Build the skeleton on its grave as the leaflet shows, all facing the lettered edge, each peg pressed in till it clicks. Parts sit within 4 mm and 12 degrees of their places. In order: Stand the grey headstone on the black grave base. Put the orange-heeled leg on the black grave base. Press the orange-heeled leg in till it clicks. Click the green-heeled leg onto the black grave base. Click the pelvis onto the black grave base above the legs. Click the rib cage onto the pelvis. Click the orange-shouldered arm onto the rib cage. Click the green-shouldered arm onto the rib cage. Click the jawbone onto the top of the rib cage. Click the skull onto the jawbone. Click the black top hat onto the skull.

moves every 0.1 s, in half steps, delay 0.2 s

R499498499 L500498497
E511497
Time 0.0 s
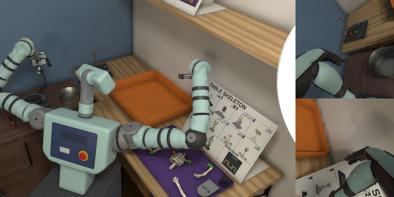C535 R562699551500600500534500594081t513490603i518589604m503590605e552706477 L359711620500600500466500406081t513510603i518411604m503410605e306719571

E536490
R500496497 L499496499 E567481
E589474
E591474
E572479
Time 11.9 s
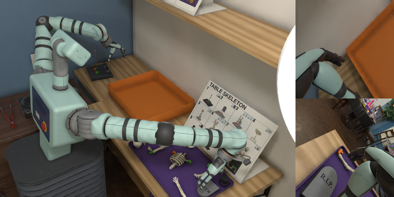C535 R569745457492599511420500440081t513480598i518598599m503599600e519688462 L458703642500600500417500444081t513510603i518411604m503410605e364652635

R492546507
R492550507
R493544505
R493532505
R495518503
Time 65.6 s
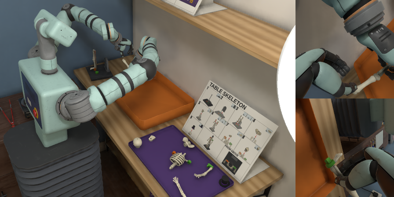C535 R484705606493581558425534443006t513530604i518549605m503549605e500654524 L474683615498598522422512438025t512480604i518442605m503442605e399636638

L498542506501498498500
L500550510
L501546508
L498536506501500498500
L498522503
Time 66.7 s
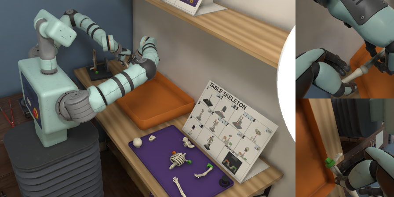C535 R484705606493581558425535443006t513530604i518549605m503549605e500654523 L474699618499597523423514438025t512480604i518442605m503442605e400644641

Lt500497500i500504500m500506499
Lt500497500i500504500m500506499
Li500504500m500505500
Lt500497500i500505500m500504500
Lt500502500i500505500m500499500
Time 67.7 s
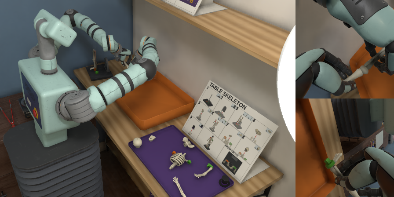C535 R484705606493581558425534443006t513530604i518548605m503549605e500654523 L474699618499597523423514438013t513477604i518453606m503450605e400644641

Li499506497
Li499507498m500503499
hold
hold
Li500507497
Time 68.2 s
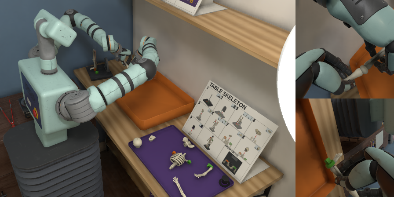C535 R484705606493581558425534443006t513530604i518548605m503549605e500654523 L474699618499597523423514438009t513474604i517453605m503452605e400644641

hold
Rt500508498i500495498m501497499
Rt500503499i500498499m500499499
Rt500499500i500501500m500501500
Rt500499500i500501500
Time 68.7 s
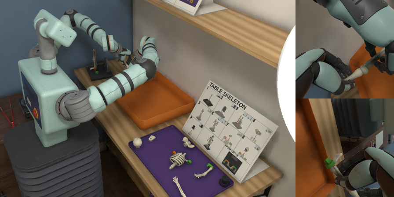C535 R484705606493581558425534443007t512530605i518549605m503549605e500654523 L474699618499597523423514438009t513474604i518454605m503452605e400644641

Rt500498500i500502500m500502500
Rt500498500i500503500m500503500
Rt500494500i500506500m500506500
Rt500493500i500507500m500506500
Rm500505500
hold
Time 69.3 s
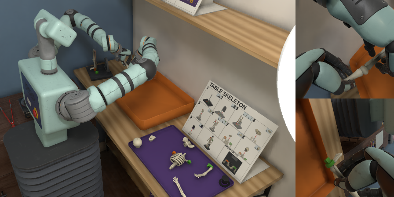C535 R484705606493581558425534443015t512526605i518553605m503553605e500654523 L474699618499597523423514438009t513474604i518454605m503452605e400644641

hold
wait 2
R499492494
R500484487
R502472478
R503462470500502503500
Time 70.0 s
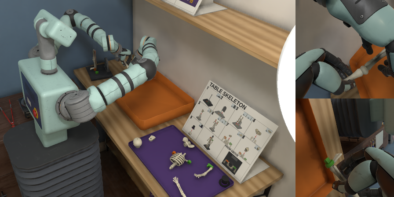C535 R484705606493581558425535443025t512521605i518558605m503558605e500654523 L474699618499597523423514438009t513474604i518454605m503452605e400644641

R507454462498506506500 L493492502503498502500
R510454457495512509500 L484490510508498503500
R516462454492522517500 L469490524517496508500
R521470453490530523500 L454492540527494514500
R529478449490534525500 L444500555531494519500
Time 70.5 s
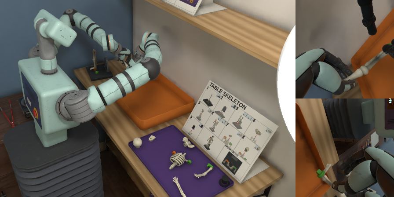C535 R486695597493581558421531447025t512521605i518558605m503558605e504649514 L472698620498597525423515437009t513474604i518454605m503452605e399644641

R536484444489536527500 L437508565531494522500
R542490439489536527500 L434512568530496523500
R546492435489536527500 L433516569527496524500
R550492430489536527500 L435520571526496523500
R553496429489534524500 L436522569526496523500
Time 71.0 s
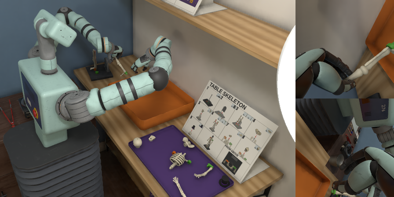C535 R495690583492585553403506475025t512521605i518558605m503558605e511651496 L457699637481585550423519439009t513474604i518454605m503452605e390642644

R555500429489534524500 L437524570524496524500
R557502428490536525500 L440528570522498524500
R558506426489536527500 L443530570522498524500
R557508428487536526500 L445532571522498524500i499505498m501504499
R554512431487536526500e492504445 L447536571520498526500
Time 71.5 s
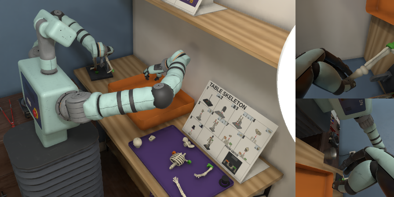C535 R510690563488587548403480511025t512521605i518558605m503558605e514655473 L439706658463565566421516441008t513474604i518454605m503452605e377649648

R552514437490536525500e491506450 L449538572521498529500e489522504
R547516443490536525500 L452544571521500532500e499520504
R542520449487536526500 L459546569521502532500
R536522457489534524500 L468544561519502528500
R528524464490534523500 L475542554514500524500
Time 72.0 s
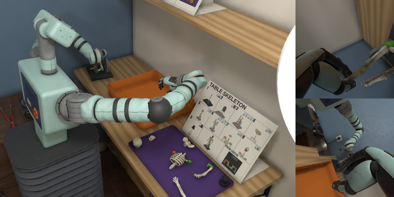C535 R526695542481588544423458549025t512521605i518558605m503558605e511658455 L424717681447535577419505442008t513474604i517453605m504453605e371657650

R521528473490534523500 L484536543509500517500
R514528483491530521500 L489528530505502509500
R506522489495522516500 L494518518
R501516496497514510500 L498510509
hold
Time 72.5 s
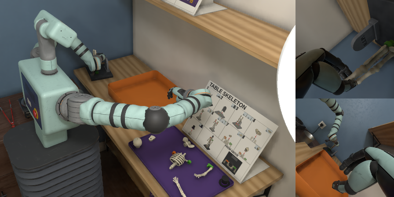C535 R532702535476587543450451571025t512521605i518558605m503558605e509661448 L419727693443517580418497442008t513474604i517453605m504453605e375663651

R498500499
hold
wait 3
R497496500 L497498500
hold
R496498499
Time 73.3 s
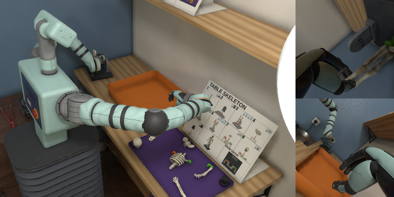C535 R533704535474586544457449575025t512521605i518558605m503558605e509662447 L419728694443517580418497443008t513474604i517453605m504453605e375664651

R496498499
L498496499
R498496499 Lt500491497m500504497
L498498499
L498500499502504501500
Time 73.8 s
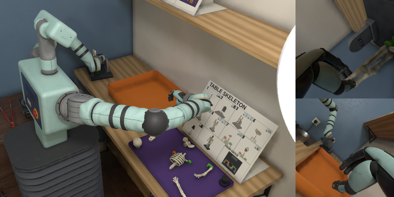C535 R532704535474586544457449575025t512521605i518558605m503558605e509662447 L419728695443517580418497443008t513474604i517453605m504453605e375664651

L497500500500506503500
L496502499499508504500
L498502499500508503500
L497504500500506503500
L497506500
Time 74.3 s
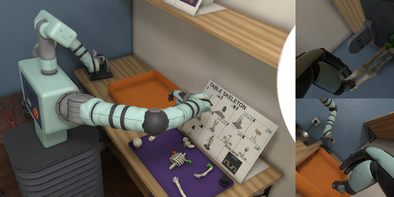C535 R532704535474586544457449575025t512521605i518558605m503558605e509662447 L419729695447515584415495447008t513474604i517453605m504453604e374664651

L498504499
L498506499
L498508499
L497508500
hold
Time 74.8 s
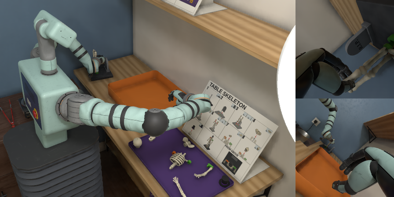C535 R532704534474586544457449575025t512521605i518558605m503558605e509662447 L419731695448514584414495448008t511474603i517454605m504453604e375665651

L497504500498500499500
Lt505490498m500503499
hold
L496500502
L497498500
L497494500498500499500e506492499
L497492500495500496500
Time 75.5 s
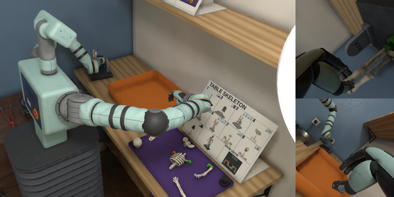C535 R532704535474586544457449575025t512521605i518558605m503558605e509662447 L419731695448515584414495449008t510474604i517454605m503453604e374665651

L498492499494502495500
L497492498492502494500
L495494496494502495500
L497496498
hold
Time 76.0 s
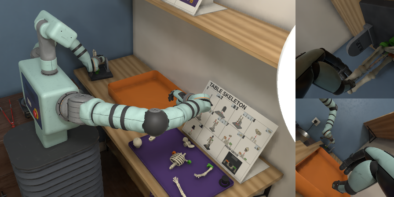C535 R532704535474586544457449575025t512521605i518558605m503558605e509662447 L419730695450521584414495450008t512474604i517453605m503453604e372662650

hold
hold
L498498499497502508500
L498500499493504512500
L498502499493504512500e492502501
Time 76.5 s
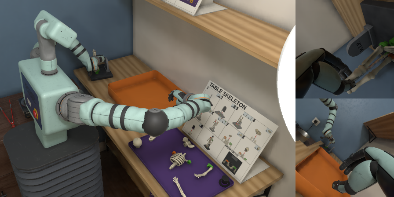C535 R532704535474586544457449575025t512521605i518558605m503558605e509662447 L419730695451522584413494451008t512474604i517453605m503453604e372661650

L497506498493504512500
L496508499494502508500
L497510500
hold
Lt504490497m500501499
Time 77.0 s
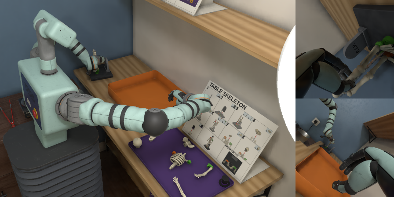C535 R532704534474586544457449575025t512521605i518558605m503558605e509662447 L419731694451521585413483454008t512474604i517452605m503454604e371661650

hold
hold
L498496499
L498494499499502502500
L498494499496506505500
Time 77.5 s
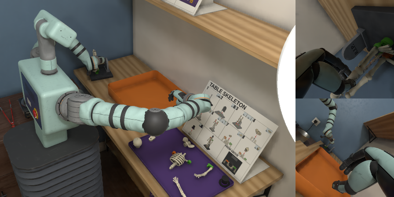C535 R532704535474586544457449575025t512521605i518558605m503558605e509662447 L419732695451522584413483454007t514473604i517453605m503454603e371662650

L496494499493510509500
L496494499493512509500t500491498i500508498m500502500
L497496498495510506500
hold
L497498498499500502500
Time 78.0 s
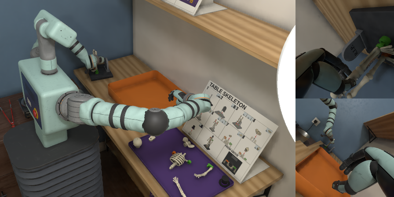C535 R532704535474586544457449575025t512520605i518558605m503558605e509661447 L419731695455523587411476461008t514473604i517452606m503453604e368659650

hold
L498496499
L498496499501502498500
L497498498504504495500
L496502499506506489500
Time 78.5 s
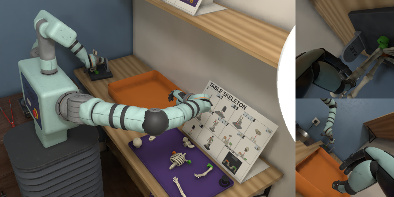C535 R532704535474586544457449575025t512520605i518558605m503558605e509661447 L419731695457523587411474463008t514473604i518453606m503453604e367659650

L497504498507508485500
L497506498505510487500
L497508498503506492500e489516501
L496508499e496516502
Le502510501
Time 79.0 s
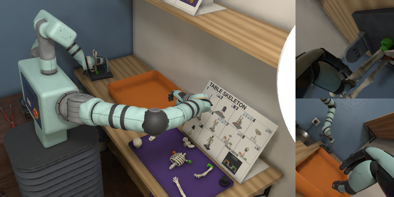C535 R532704535474586544457449575025t512521605i518558605m503558605e509661447 L419732694465522591407484468008t512474604i518453606m503453605e365661650

hold
L496506502
hold
hold
L497500500t506489497i500506497
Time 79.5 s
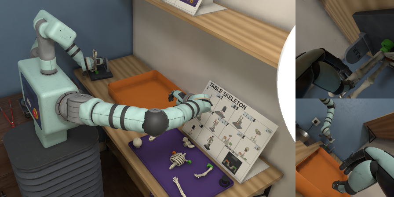C535 R532704534474586544457449575025t512521605i518558605m503558605e509661448 L419733694466522591406485468008t510474604i517454606m503453605e363662650

L497496500
L497494500501498496500
L497492500503496492500
L497494500503496490500
L498494499503496490500
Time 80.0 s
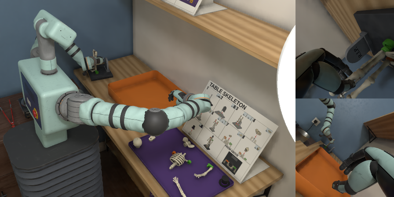C535 R532704535474586544457449575025t512521605i518558605m503558605e509661447 L419732694465522591406487467008t512474604i518453605m503453605e363662650

L500496497502496494500
hold
hold
L497494500500500503500
L496492499499500507500
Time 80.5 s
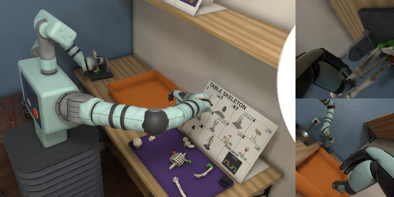C535 R532704535474586544457449575025t512521605i518558605m503558605e509661447 L419732694464523590407493464008t513473604i518453605m503453605e363663650

L497494498499500512500
L497496498497500513500
L498498499498500509500
hold
hold
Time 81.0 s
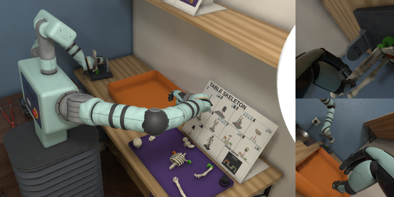C535 R532704535474586544457449575025t512521605i518558605m503558605e509661447 L418731694462521590408484465008t514473604i518453605m503453605e364662650

Lt501490497
hold
L497498498
L497502498499500502500
L498504499
L498506499
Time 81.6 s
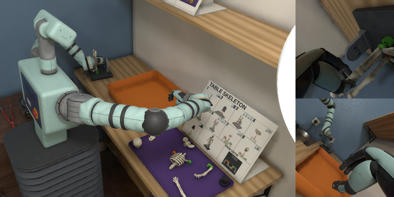C535 R532704535474586544457449575025t512521605i518558605m503558605e509661447 L418731694462520590408484465008t513473604i518453605m503453605e364662650

L498508499
L498508499
L497508500
Lt505490497
hold
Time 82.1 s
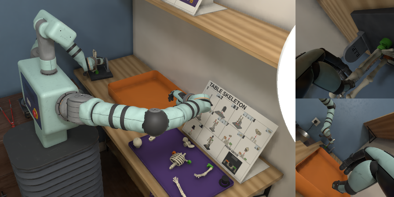C535 R532704534474586544457449575025t512521605i518558605m503558605e509661447 L419733694462520590408483465008t511473604i518453605m503453605e365663650

hold
L497500500
L496494499
L496492499500500497500
L497492500502498494500
hold
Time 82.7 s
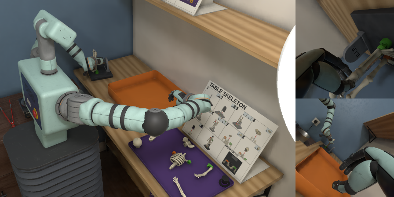C535 R532704535474586544457449575025t512521605i518558605m503558605e509662447 L418733694462520590408483465008t512474604i518453605m503453604e364663650

hold
L500496497
hold
hold
L498496499
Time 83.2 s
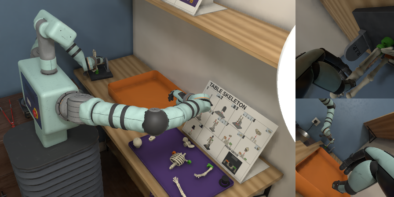C535 R532704535474586544457449575025t512521605i518558605m503558605e509661447 L418732694461521590408486464008t513474604i518453605m503454604e364663650

L498494499499502502500
L500494500498502503500
L501496498496502505500
L500496497
hold
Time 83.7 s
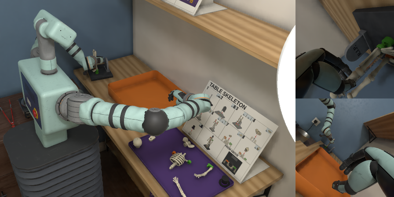C535 R532704535474586544457449575025t512520605i518558605m503558605e509661447 L419731694462521590408484465008t513474604i518453605m503454604e363663650

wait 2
L497500500
L497502500
L496502499
L497502498
L498504499
